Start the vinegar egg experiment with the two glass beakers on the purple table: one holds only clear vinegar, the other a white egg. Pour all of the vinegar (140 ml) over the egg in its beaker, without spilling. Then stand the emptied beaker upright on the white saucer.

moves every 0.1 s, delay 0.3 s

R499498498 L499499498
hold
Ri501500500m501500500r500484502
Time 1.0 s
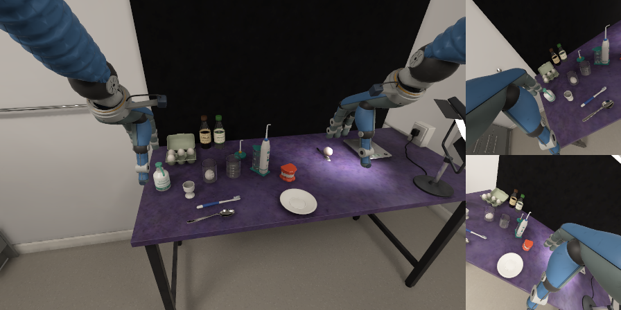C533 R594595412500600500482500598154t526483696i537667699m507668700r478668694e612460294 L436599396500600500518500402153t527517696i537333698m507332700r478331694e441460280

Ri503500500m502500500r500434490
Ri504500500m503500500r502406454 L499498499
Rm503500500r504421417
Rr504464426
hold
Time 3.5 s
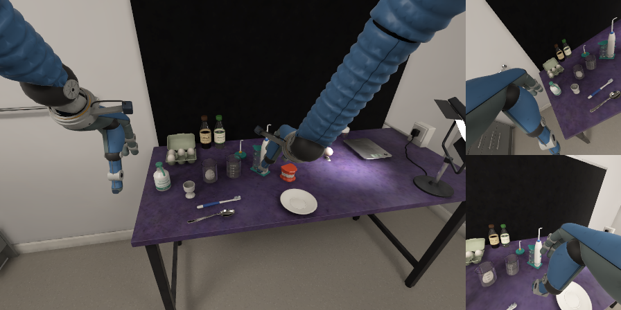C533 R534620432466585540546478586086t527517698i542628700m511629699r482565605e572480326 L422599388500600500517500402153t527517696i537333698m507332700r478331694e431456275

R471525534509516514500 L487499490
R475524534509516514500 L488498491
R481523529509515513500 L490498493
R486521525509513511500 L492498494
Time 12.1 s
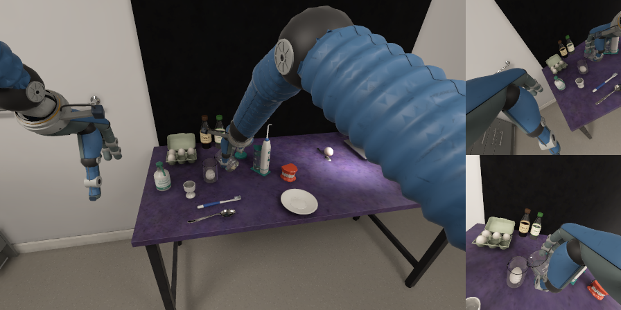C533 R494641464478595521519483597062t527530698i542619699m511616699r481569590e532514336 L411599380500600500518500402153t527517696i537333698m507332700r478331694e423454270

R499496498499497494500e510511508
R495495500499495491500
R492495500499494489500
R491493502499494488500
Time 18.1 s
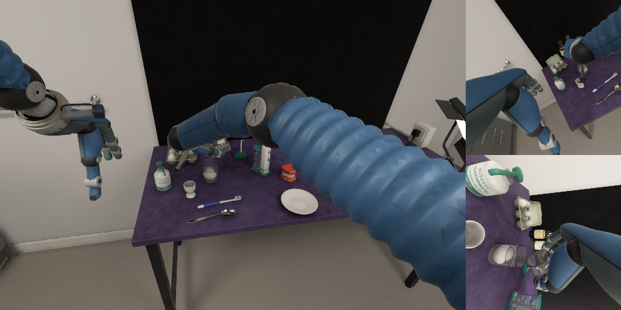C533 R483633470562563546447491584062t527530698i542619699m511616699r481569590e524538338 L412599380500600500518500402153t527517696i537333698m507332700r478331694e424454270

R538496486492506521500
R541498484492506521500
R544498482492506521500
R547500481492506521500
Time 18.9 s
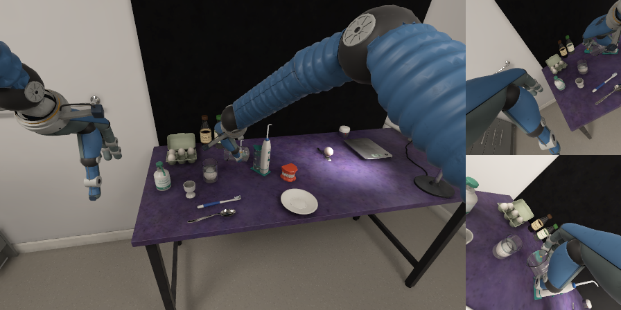C533 R505633462525593527464483592062t527530698i542619699m511616699r481569590e561512344 L411599380500600500517500402153t527517696i537333698m507332700r478331694e422454269

R552507474494506520500
R550508474494506520500
R548510474494505520500
R548511474495504520500
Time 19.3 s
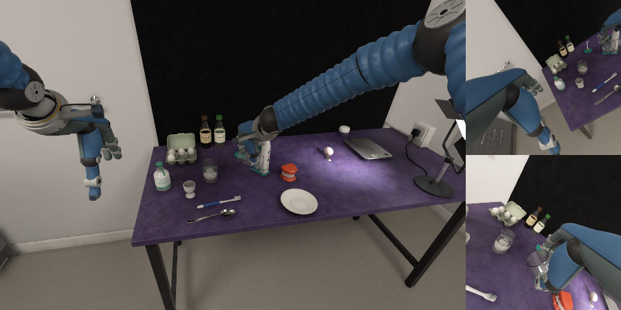C533 R521634454501598520476481595062t527530698i542619699m511616699r481569590e591510342 L411599380500600500517500402153t527517696i537333698m507332700r478331694e422454270

R547512474495504520500
R547512474496505521500
R545513474496505522500
R544513474497505522500
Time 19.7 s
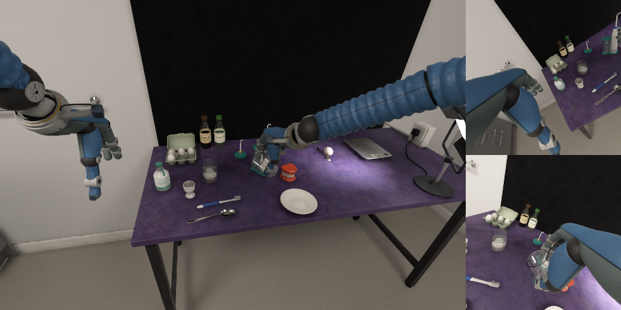C533 R534636447481597516485481597062t527530698i542619699m511616699r481569590e621519335 L411598380500600500517500402153t527517696i537333698m507332700r478331694e422454270

R540512477498505521500
R535511479498505520500
R530510483499504518500
R524509486500504515500
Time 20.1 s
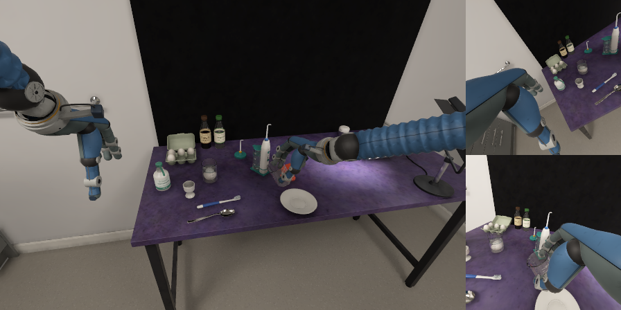C533 R551640438455588514497483598062t527530698i542619699m511616699r481569590e647535322 L411598381500600500517500402153t527517696i537333698m507332700r478331694e421454270

R519507489500503513500
R515506490500503511500
R514505491500503511500
R512506492500503510500
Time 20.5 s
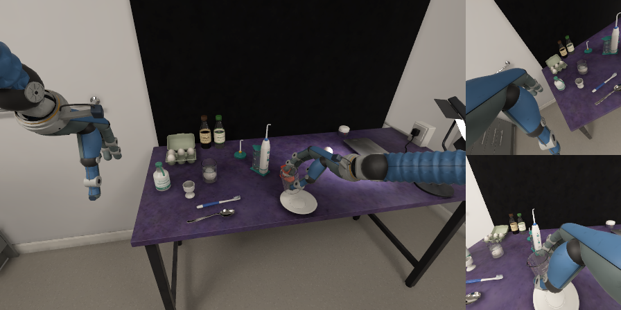C533 R561644432437576516506485599062t527530698i542619699m511616699r481569590e661552309 L411598381500600500517500402153t527517696i537333698m507332700r478331694e421454270

R511505493501503510500
R509504494501503509500
R508505494501503509500
R509506494501502508500
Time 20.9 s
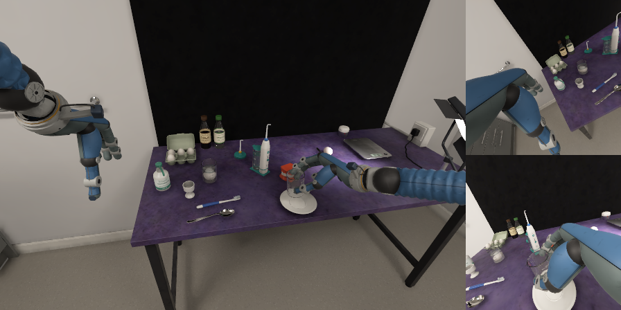C533 R566646429428567518512486598062t527530698i542619699m511616699r481569590e666563301 L410598381500600500517500402153t527517696i537333698m507332700r478331694e421454270

R509509493500502506500
R506507495500501504500
hold
hold
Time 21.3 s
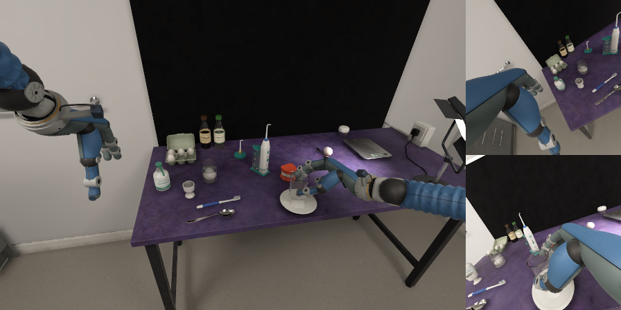C533 R569648428422559520516487598062t527530698i542619699m511616699r481569590e668573295 L410598381500600500518500402153t527517696i537333698m507332700r478331694e420454271

hold
hold
hold
hold
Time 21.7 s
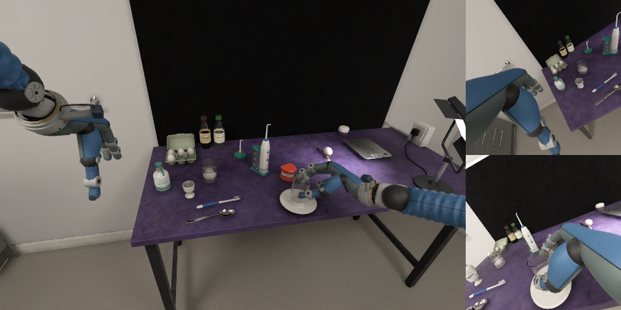C533 R571650427420556521517488598062t527530698i542619699m511616699r481569590e668577292 L410598381500600500518500402153t527517696i537333698m507332700r478331694e420454271

R498499497
hold
hold
hold
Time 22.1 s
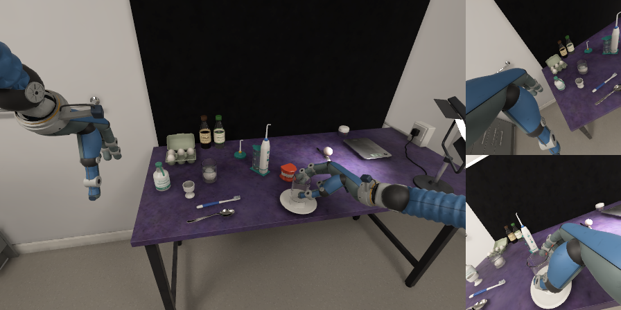C533 R571650427420556521517488598062t527530698i542619699m511616699r481569590e668577292 L410598381500600500518500402153t527517696i537333698m507332700r478331694e421454271

R499505499
R499511499
R499515498
R499512498
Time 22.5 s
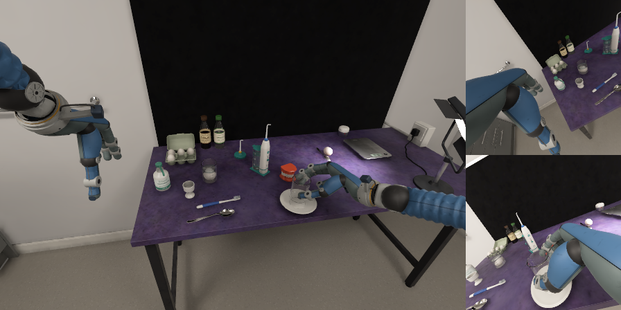C533 R570651427420557521517488598062t527530698i542619699m511616699r481569590e668577292 L410598381500600500518500402153t527517696i537333698m507332700r478331694e421454271

R499510498
R499507498
hold
hold
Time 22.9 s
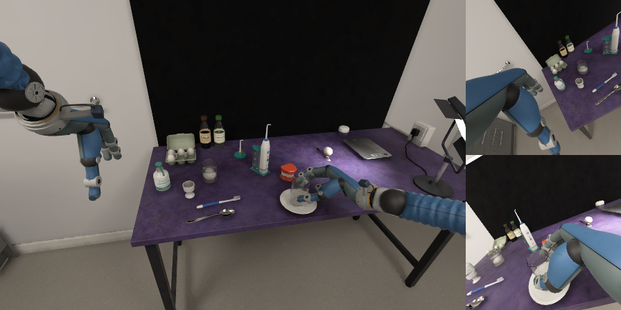C533 R570655427420556521517488598062t527530698i542619699m511616699r481569590e667581292 L410598381500600500518500402153t527517696i537333698m507332700r478331694e421454271

hold
hold
Rt501513498i500493499m499493498
Rt500504500i500498500m500498500
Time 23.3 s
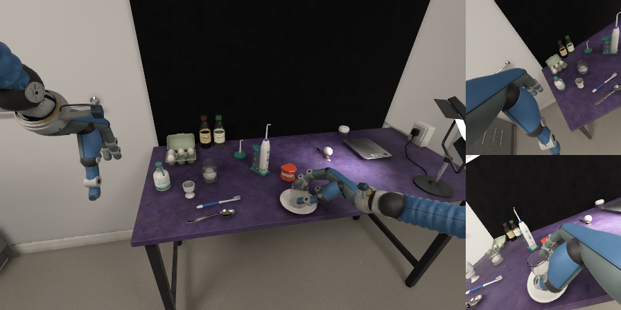C533 R571658427420556521517488598062t527530698i542619699m511616699r481569590e666583292 L410598381500600500518500402153t527517696i537333698m507332700r478331694e421454271

Rt500499500i500501500m500501500
Rt500498500i500502500m500502500
Rt500497500i500504500m500504500
Rt500496500i500504500m500504500
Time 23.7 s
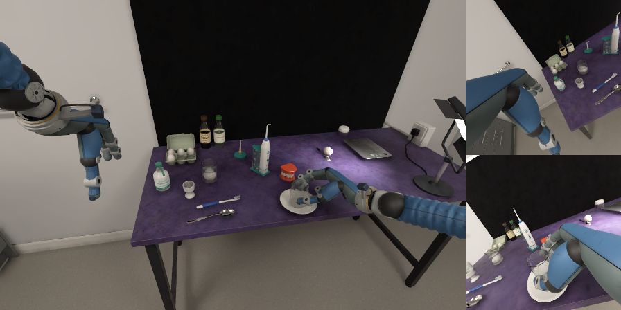C533 R570658427420556521517488598063t527529698i542619700m511616699r481569590e666583292 L410598381500600500518500402153t527517696i537333698m507332700r478331694e421454271

Rt500493500i500508500m500510500r501497507
Rt500495500i500505500r500498508
Rr500499510
Rr500499509
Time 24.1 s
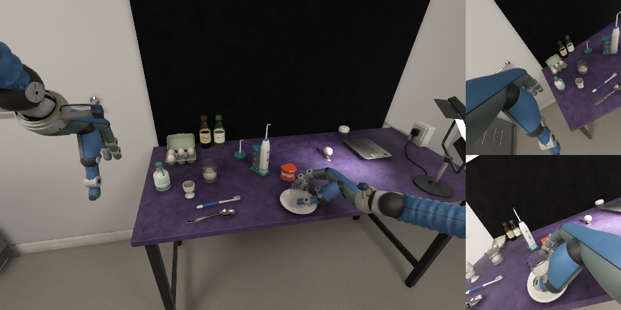C533 R570658427420557521517488598069t527526698i542623700m511619700r481569590e666583292 L410598381500600500518500402153t527517696i537333698m507332700r478331694e421454271

R500498498r501498507
R504493497r501498505
R510486495
R517477493
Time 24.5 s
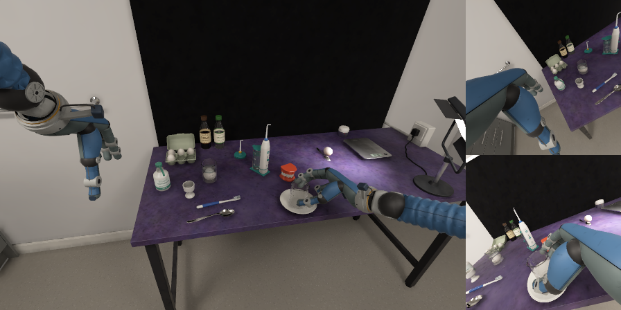C533 R570658427420556521517488598082t526521698i542628700m511628700r481567599e666583292 L410598381500600500518500402153t527517696i537333698m507332700r478331694e421454271

R522471492
R525465491
R525462491
R524462491
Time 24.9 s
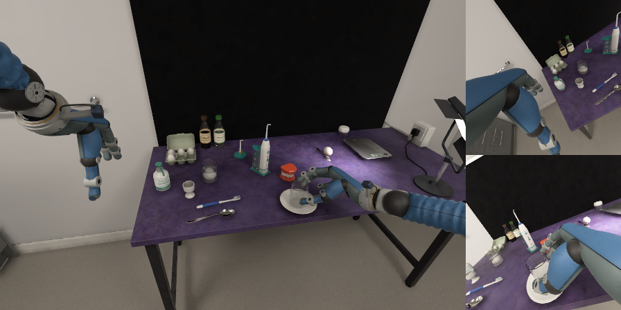C533 R574654426420556521517488598082t527520698i542628700m511628700r482564606e669579290 L410599381500600500518500402153t527517696i537333698m507332700r478331694e421454270

R520465491
R516471493
R511477495
R506485497
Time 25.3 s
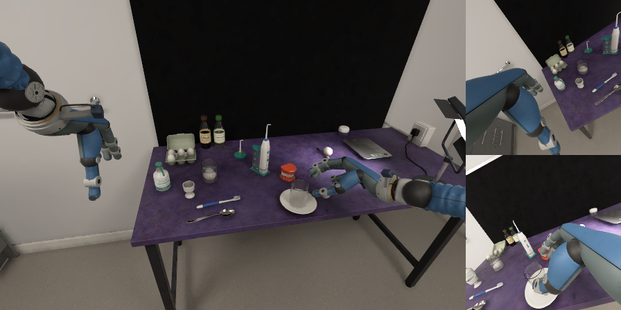C533 R583641423420557522518488598082t527520698i542628700m511628700r482564606e673567286 L410598381500600500518500402153t527517696i537333698m507332700r478331694e420454271

hold
hold
hold
hold
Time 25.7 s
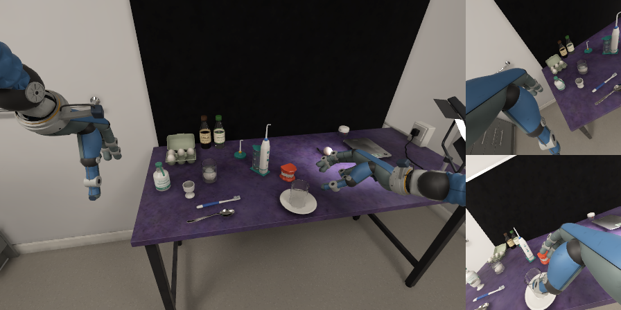C533 R588633422420557521518488598082t527520698i542628700m511628700r482564606e676559283 L410598381500600500518500402153t527517696i537333698m507332700r478331694e420454271

hold
hold
hold
hold
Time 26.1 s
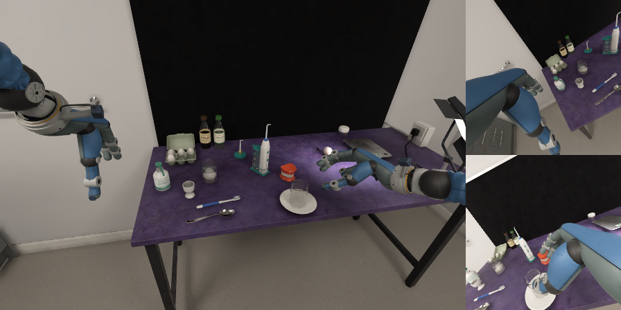C533 R588633422420556521517488598082t527520698i542628700m511628700r482564606e676559283 L410599381500600500518500402153t527517696i537333698m507332700r478331694e420454271

hold
hold
hold
R499497499
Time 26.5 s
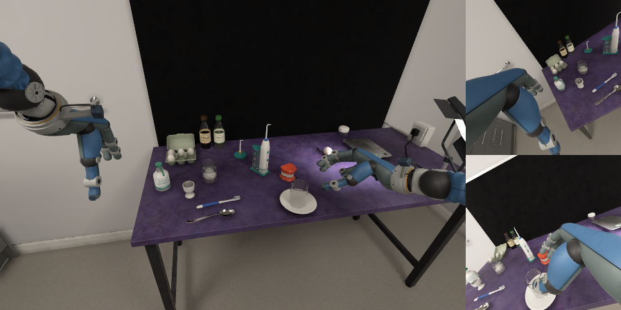C533 R588633422420556521517488598082t527520698i542628700m511628700r482564606e676559283 L410598381500600500518500402153t527517696i537333698m507332700r478331694e420454271

hold
hold
hold
hold
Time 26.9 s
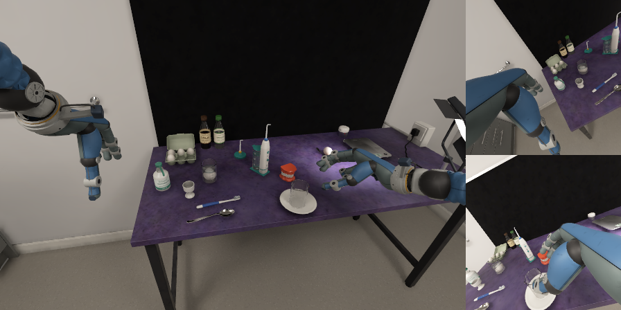C533 R588633422420556521517488598082t527520698i542628700m511628700r482564606e676559283 L410598381500600500518500402153t527517696i537333698m507332700r478331694e420454271

hold
hold
hold
hold
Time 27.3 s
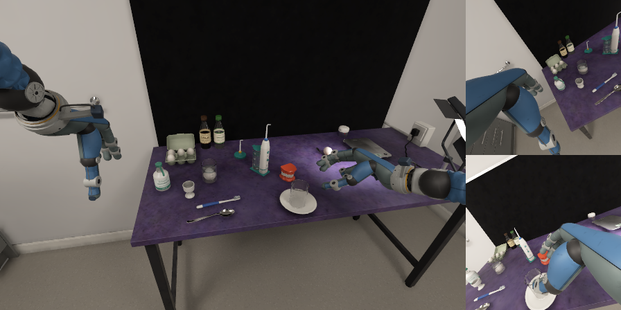C533 R588632422420556521517488598082t527520698i542628700m511628700r482564606e676559283 L410598381500600500518500402153t527517696i537333698m507332700r478331694e420454271

hold
hold
hold
hold
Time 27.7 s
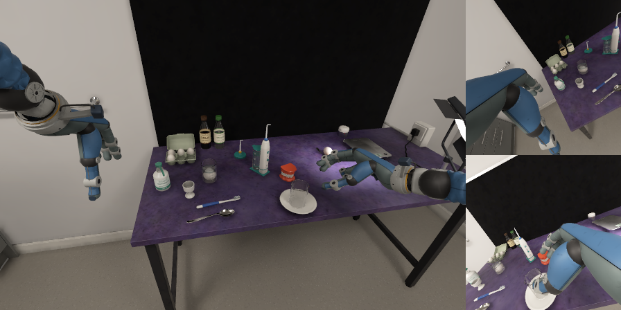C533 R588632422420556521517488598082t527520698i542628700m511628700r482564606e676559283 L410598381500600500518500402153t527517696i537333698m507332700r478331694e420454271

done
